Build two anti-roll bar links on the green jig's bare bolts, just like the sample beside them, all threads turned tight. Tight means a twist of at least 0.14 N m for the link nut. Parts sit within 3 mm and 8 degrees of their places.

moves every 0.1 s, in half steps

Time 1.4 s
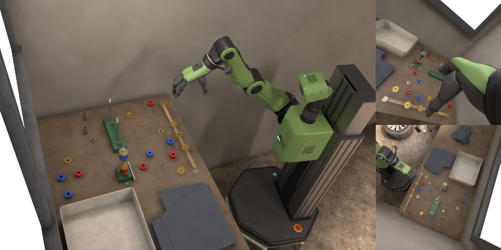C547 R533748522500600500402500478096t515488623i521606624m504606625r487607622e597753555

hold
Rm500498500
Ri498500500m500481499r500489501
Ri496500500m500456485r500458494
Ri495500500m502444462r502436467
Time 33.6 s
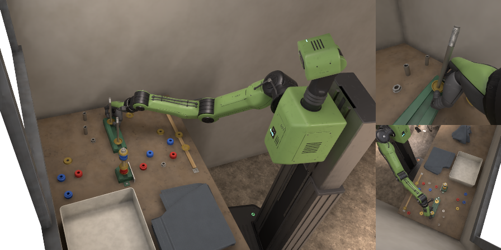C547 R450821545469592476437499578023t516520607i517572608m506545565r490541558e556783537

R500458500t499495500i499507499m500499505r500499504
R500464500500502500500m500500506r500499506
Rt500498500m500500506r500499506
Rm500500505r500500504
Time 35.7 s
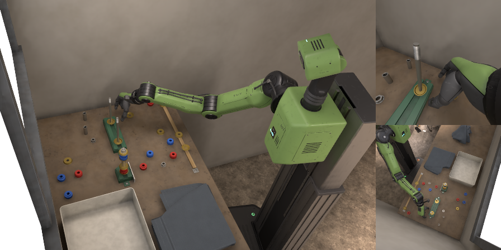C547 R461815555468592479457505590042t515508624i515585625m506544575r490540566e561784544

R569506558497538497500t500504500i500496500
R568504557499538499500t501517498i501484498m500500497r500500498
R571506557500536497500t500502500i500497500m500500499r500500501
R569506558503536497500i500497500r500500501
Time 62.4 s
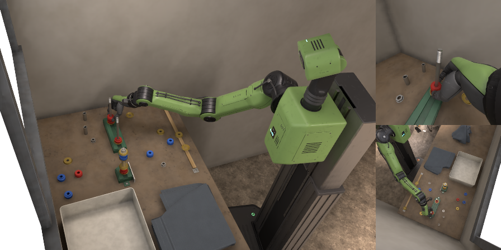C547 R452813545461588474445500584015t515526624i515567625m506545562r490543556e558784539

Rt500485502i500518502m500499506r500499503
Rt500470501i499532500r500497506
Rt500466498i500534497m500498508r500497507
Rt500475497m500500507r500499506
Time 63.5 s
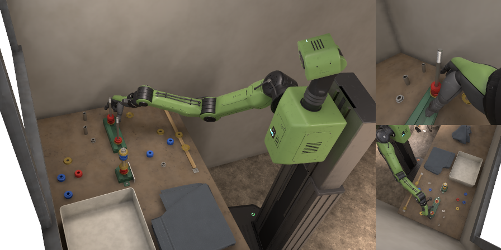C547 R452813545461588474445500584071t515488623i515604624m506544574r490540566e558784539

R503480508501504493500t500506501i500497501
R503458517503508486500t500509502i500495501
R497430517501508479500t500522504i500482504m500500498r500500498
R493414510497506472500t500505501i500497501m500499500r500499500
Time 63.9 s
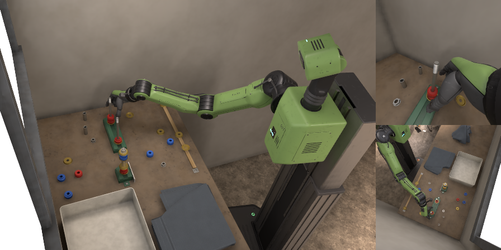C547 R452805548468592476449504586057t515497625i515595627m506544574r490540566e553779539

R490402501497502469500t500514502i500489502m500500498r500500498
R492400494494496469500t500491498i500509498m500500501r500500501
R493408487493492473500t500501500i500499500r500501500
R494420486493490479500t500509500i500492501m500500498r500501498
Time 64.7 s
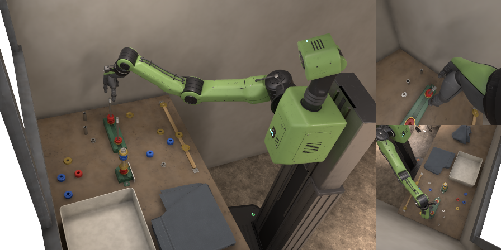C547 R451779545495595470448523582051t515502626i515593627m506544573r490540565e536755534

Rt500492499
hold
B500500502
B500500511
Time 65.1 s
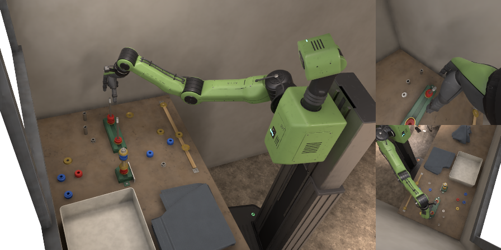C547 R450779545494595470448523582063t515494624i515600626m506544574r490540566e536755534

B500500524
B500500538
R499500496 B500500549
R499500496 B500500559
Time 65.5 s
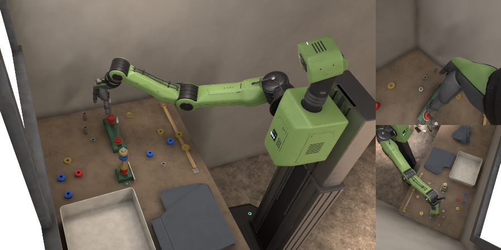C547 R444779523498595469439523576062t515494625i515600626m506544574r490541566e530755524

R500500497500498500500 B500500566
B500500573
R501498499 B500500578
B500500581
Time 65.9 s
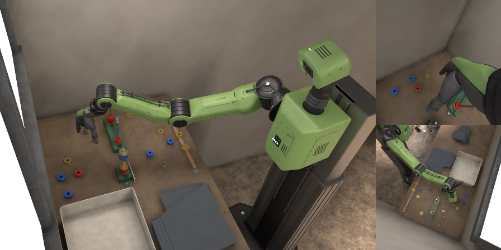C547 R438779481505595470424523560062t515494625i515600626m506544574r490541566e523755502

R501500499 B500500582
R501500499 B500500580
B500500575
B500500569
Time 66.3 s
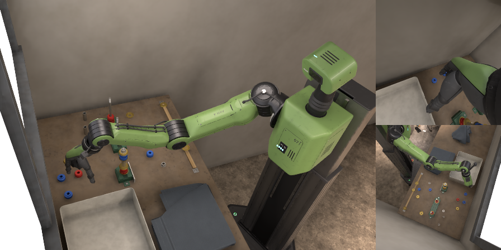C547 R442779436511595472412523542062t515494625i515600626m506544574r490540566e520755475

B500500562
B500500552
R499500501 B500500541
B500500529
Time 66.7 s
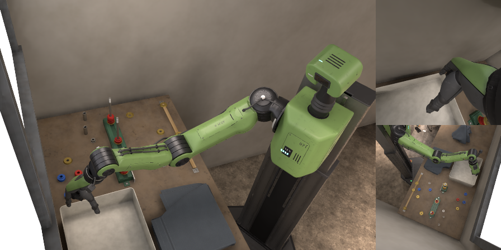C547 R450780409515595474407523529062t515494625i515600626m506544574r490540566e522755456

R499498504 B500500516
R499498504499502501500 B498500506
B492500501
R500500500500500500500 B481500500
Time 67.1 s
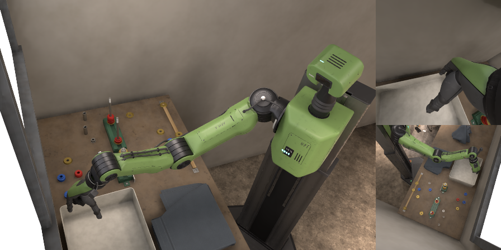C547 R452780407515595474407522528062t515494625i515600626m506544574r490540566e523756454

B470500500
R506494503 B460500501
B451500502
B443500502
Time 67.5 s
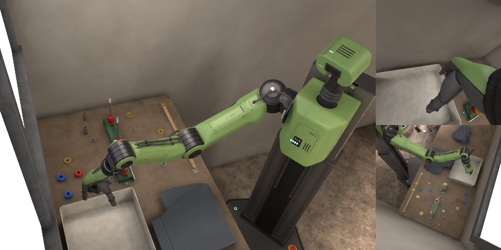C547 R463780420515595474406523527062t515494625i515600626m506544574r490540566e532755466

B437500503
B433500503
B430500503
B428500503
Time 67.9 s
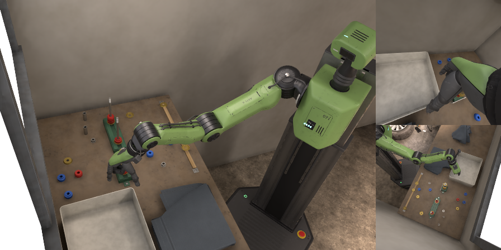C547 R480779441516595474406522527062t515494625i515600626m506544574r490540566e549755487

B429500503
B432500503
B436500503
B442500503
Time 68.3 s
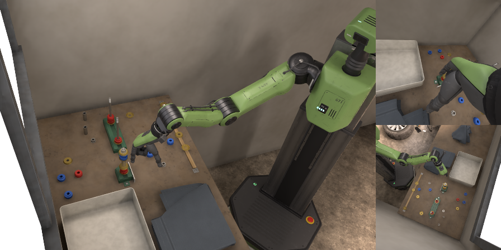C547 R498779462516595474406522526062t515494625i515600626m506544574r490540566e566755509

B449500503
B459500502
B468500501
B478500501
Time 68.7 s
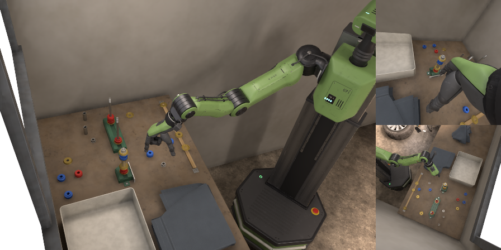C547 R508779475516595474406522525062t515494625i515600626m506544574r490540566e577755523

B489500500
B497500493
B501500477
R497502500 B501500458
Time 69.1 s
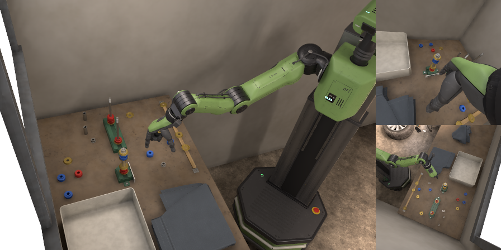C547 R506780482515595474407522529062t515494625i515600626m506544574r490540566e578755527

R499498507 B500500443
B500500439
R500498503 B500500444
B500500458
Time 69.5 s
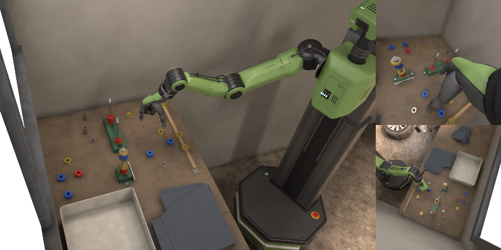C547 R497779515510595472413522544062t515494625i515600626m506544574r490540566e576755547

R500502494 B500500478
R501500496
R503500494
hold
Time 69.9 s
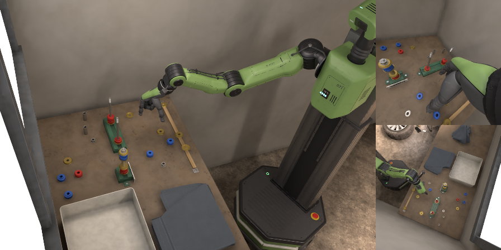C547 R496779518510595471414523546062t515494625i515600626m506544574r490540566e576755551

R501500501
hold
hold
hold
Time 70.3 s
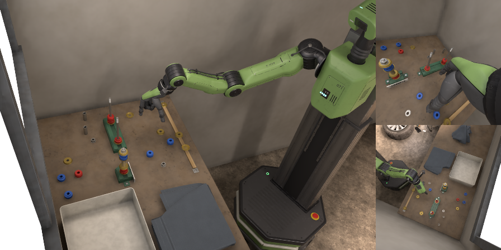C547 R496779518510595471414522546062t515494625i515600626m506544574r490540566e576755551

R508518506501506499500
R520540514501512499500
R531564523503518497500
R535576527500522497500
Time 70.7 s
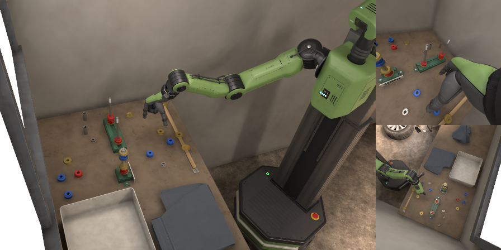C547 R501789522508595471419523554062t515494625i515600626m506544574r490540566e578762554

R541584530501524499500
R544586530501524499500
R547586533500522500500
R545582531500522503500
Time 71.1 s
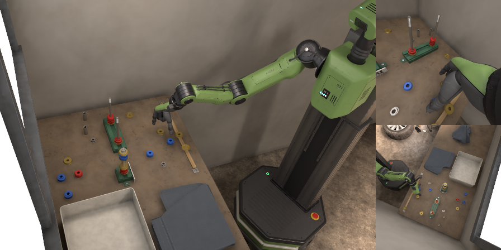C547 R510806528503596471429523567062t515494625i515600626m506544574r490540566e586776561

R542574528500518503500
R534562523499514501500
R524544516499510501500
R516528510499508501500
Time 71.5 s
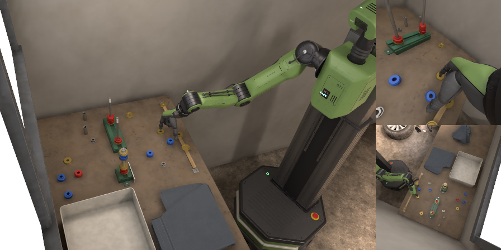C547 R516818533499595470435522573062t515494625i515600626m506544574r490540566e593784568

R508512506500504500500
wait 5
R501500499
hold
hold
hold
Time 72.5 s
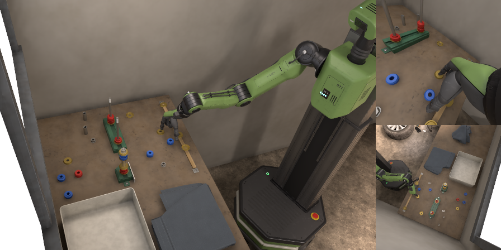C547 R517819533499595470436522574062t515494625i515600626m506544574r490540566e594785569

R499510501
R499520501
R499520501
R500510500500498500500
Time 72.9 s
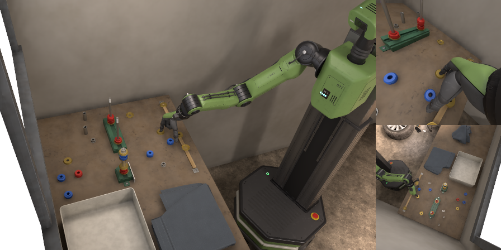C547 R516822533499595470436523574062t515494625i515600626m506544574r490540566e595786569

R500506500
R500506500
hold
hold
